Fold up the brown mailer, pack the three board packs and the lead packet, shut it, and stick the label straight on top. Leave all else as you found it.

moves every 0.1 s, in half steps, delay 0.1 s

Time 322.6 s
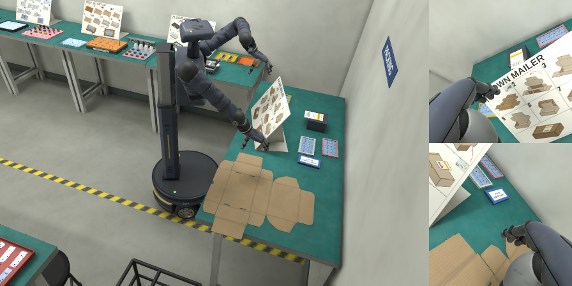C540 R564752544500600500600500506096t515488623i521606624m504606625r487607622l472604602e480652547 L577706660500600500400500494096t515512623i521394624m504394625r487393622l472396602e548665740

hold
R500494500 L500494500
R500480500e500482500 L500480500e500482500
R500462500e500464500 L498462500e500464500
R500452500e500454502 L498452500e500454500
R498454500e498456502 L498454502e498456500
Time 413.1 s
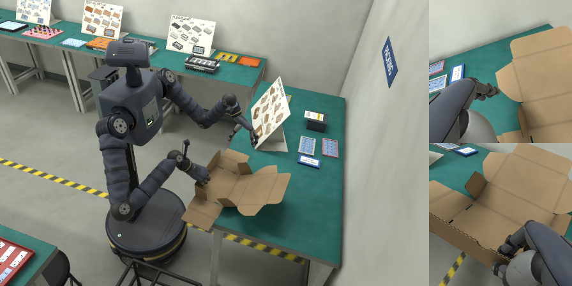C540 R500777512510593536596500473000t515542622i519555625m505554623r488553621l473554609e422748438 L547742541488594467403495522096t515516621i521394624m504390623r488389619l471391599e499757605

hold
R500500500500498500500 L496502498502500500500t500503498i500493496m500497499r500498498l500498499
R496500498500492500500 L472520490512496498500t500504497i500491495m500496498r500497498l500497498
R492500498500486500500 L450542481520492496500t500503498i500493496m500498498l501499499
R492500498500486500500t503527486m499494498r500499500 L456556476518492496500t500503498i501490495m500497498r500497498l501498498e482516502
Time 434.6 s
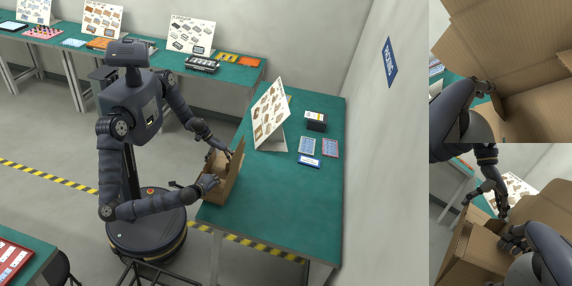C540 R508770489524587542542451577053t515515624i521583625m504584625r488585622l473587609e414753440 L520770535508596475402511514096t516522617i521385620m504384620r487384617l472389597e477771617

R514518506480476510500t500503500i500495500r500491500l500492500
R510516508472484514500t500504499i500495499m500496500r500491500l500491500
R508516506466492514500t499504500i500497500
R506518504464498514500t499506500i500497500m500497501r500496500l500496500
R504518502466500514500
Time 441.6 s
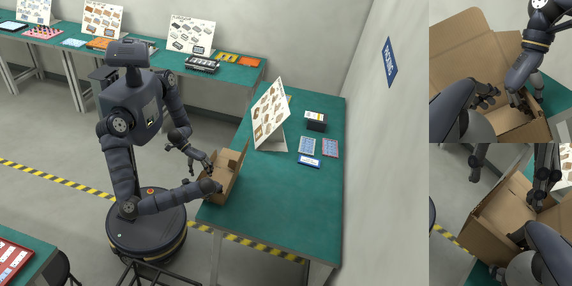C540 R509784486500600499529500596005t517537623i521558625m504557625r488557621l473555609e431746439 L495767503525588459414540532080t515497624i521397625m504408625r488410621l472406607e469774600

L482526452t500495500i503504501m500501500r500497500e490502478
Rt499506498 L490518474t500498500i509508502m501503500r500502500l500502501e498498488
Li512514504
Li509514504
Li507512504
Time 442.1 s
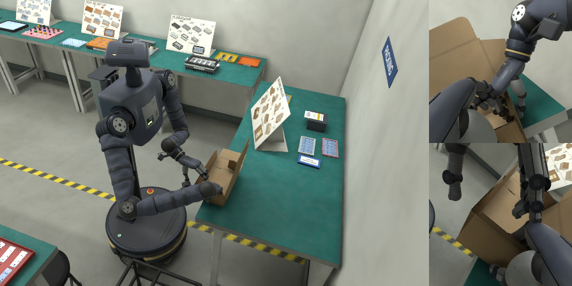C540 R509785485500600502529498596005t517537623i521558625m504557625r488557621l473555609e430746439 L492768496530584456416546530078t515494624i515390621m503412625r488412621l472410609e467775597

L502520494i505510504
Li501504501
Li500509501
Lt500499500i500502500m500501500
Lt500493500i500502501m500502500
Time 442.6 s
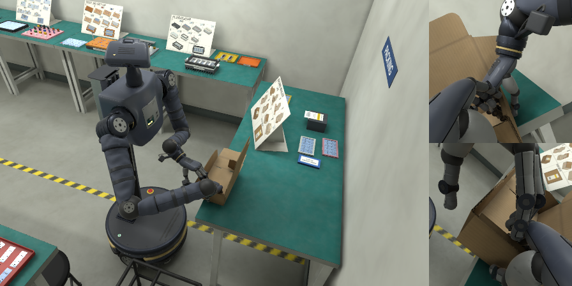C540 R509785486500600500529500596006t517537623i521558625m504557625r488557621l473555609e431746439 L492771495527586457416543533071t515494625i521404625m504413625r488412621l472411609e468774597

L492496506t499500500i500504500m500499500
L478488516t500502500i500504500
L476488518i500503500
L490496508i500503500
L502502496
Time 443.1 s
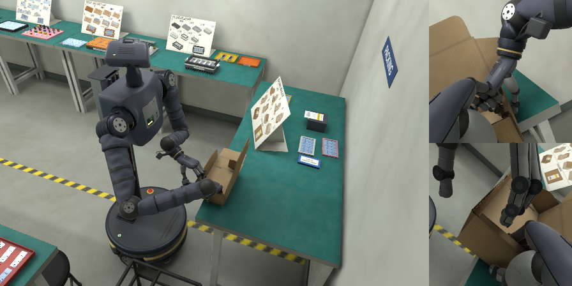C540 R509785486500600500529500596006t517537623i521558625m504557625r488557621l473555609e431746439 L488769498526587457416542534068t515494625i521409626m504412625r488412621l472411609e466775598

L508504492i500499500
L510504492t500494500i501500500m500502500
L508504492t499500500i500502500m500500501
L506504494t500496500i500502500m500501500
Lt500503500m500499500
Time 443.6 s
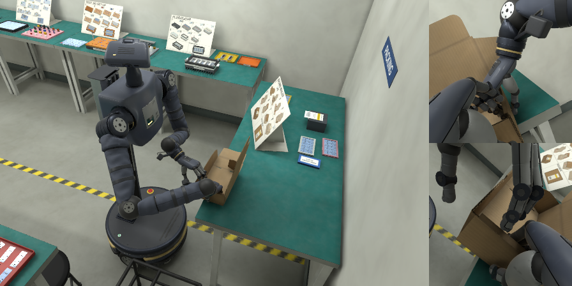C540 R509785486500600500529500596006t517537623i521558625m504557625r488557621l473555609e431746439 L491770495526587457416542534064t515491625i521412626m504413626r488412621l472411609e467775597

hold
Rt500508497i500495498l500499500
hold
L500506500
L504514502
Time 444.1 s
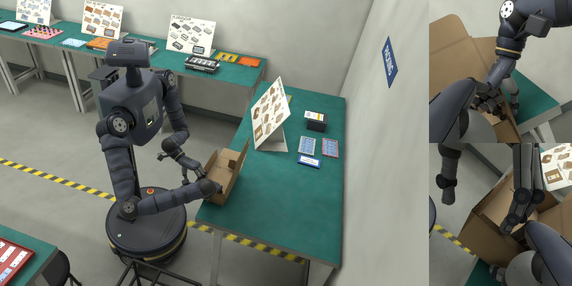C540 R509785486500600500529500596005t517537623i521558625m504557625r488557621l473554609e431746439 L491770495526587457416542534066t515494625i521412626m504412625r488412621l472411609e467775597

L506522502
L504526502i500501500e504500514
L502528502i499503500e504500510
Li498506500
L506520500i497508500
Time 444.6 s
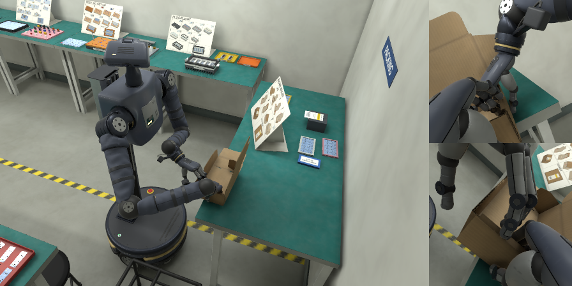C540 R509785486500600499529500596005t516537623i521558625m504557625r488557621l473554610e431746439 L491773495528585455417545533069t515494625i523406625m504412625r488412621l472411609e467775600

Li496510501
Li496511501
L506520502i496513501
L506526504508498506500i496514501
L506530506510496506500i496515501
Rt501508498 L506534508512496506500i496517501
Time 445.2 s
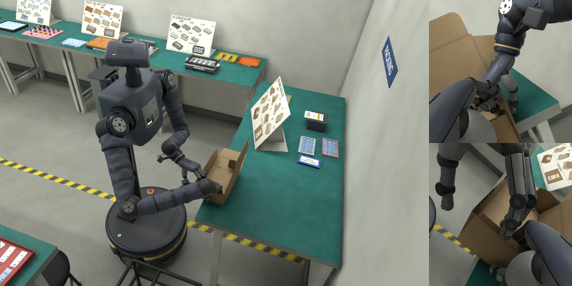C540 R509785486500600499529500596005t516537623i521558625m504558625r488557621l473554610e431746439 L491773495528585455417545533069t515494625i523406625m504412625r488412621l472411609e467775600

L508534506512496508500i496519501
Li495521500
Li494523500
Li494524500
L508534506i494525500
Rt503517493i499489496m500495498r500499500 L508512512508498510500i494527499
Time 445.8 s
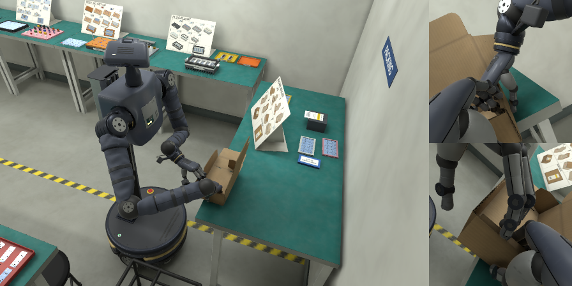C540 R509785486500600499529500596005t516537623i521558625m504558625r488557621l472554610e431746439 L491773496530585457418546534070t515494625i523405625m504412625r488412621l472411609e467775600

R502502500t505530485i499482493m500492496r500497499l501499499 L506474522506502510500i494528499
R502504500t506536479i498478490m501490495r500497499l501498499 L520452542506502514500t500501500m500499500r500498500l500498499e524494508
R502508500t505535480i498478490r500497499 L539448562506502518500i500501500e536488520
R500510500 L555462577510498520500t500503500i503482502m500497500r500497500l500497499e540486534
R500514502t503535480 L559472583512496520500i503480501e538484536
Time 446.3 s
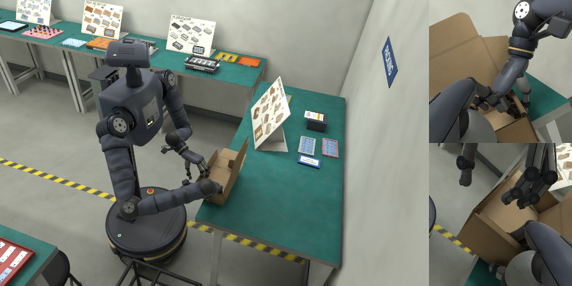C540 R509785486500600500529500596003t518539623i522557625m505556624r487556621l473554609e431746439 L496764507520589460414536537060t515495625i518428625m504412625r488411621l473412609e474773605

R500516500t504535480r501497499 L559478585514496520500t500504500i503485500m500497500r500497500l499495498e538484538
R502520500 L559484585514496522500l500497499e536482538
R502522500 L559490585512496522500t500503500i501495500m500497500r500497500l500496499e530482546
L557496587508494522500t500502500i500497500e519482556
R500524500 L555508589502492520500t500503500i500496500m500496500r500496500l500496498
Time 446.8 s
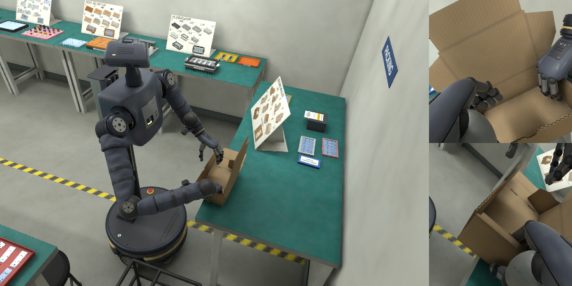C540 R509785486501600500528499596003t517539623i520557625m505556624r488555620l473554609e431746439 L509760528505595469408517537076t515499625i521408625m504408625r488407621l473407608e481769615

L551522591496490520500
L545532586488492520500t500502500
L539538578484496518500l499497499
L529544564480502516500t500497500i500502500m501501500r500504500l499500500
L520550548474508514500t501483501i500509501m501505500
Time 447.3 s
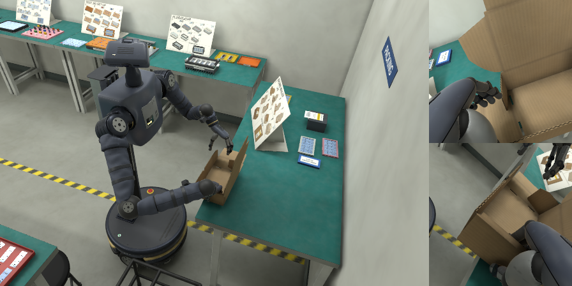C540 R509785486501600500528499596003t517539623i520557625m505556624r488555620l473554609e431746439 L522766553488591461405501531083t515502625i521404625m504404625r488403621l473405607e471765643

L512540530476508508500t500498500i500501500m500501500
L506520512t501485500i500509500m500506500
Lt500506499i500498499m500501500
L502502498
Lm500498500
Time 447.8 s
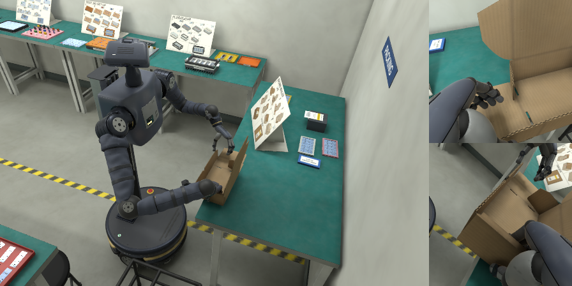C540 R509785486501600500528499596003t517539623i520557625m505556624r488555620l473554609e431746439 L523772559482585450406501535064t516490625i521412626m504409625r488407621l472406607e463763650

L512510494498500502500
L528522482494502504500
L540522472494504504500
L546512468
L542506460
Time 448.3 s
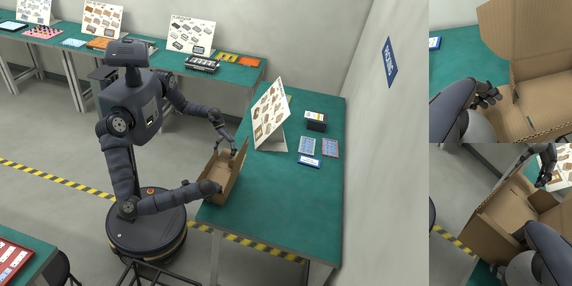C540 R509785486501600500528499596003t517539623i520557625m505556624r488555620l473554609e431746439 L529776555479583448407500537077t515500624i521408625m504408625r488407621l472406607e468764646

L529506450
L513508444t500498500
L499508442t501497500
L487508444
L477508448t502498501
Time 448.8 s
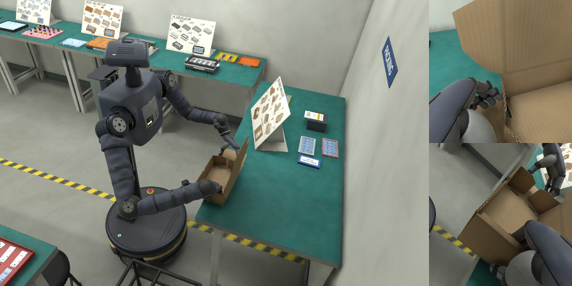C540 R509785486501600500528499596003t517539623i520557625m505556624r488555620l473554609e431746439 L532777541479583448407500537076t514499624i521408625m504408625r488407621l472406607e473768633

L466508452
L460506456
L478502482t503501500
L512496526
L531492560t501503500
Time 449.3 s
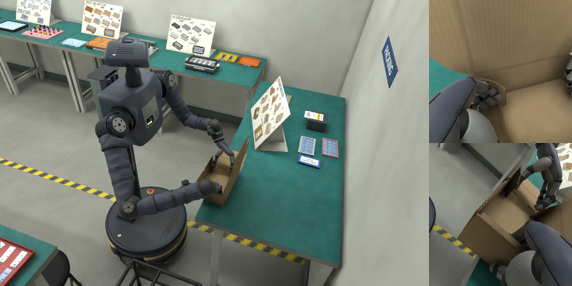C540 R509785486501600501528499596003t517539623i520557625m505556624r488555620l473554609e431746440 L525778533480583448407500536073t516496625i521408625m504408625r488407621l472406607e471770629

L535488572i500499501
L523486572i500499500
L509486574500500500500t499500499
L501490558i500501500
L502496526
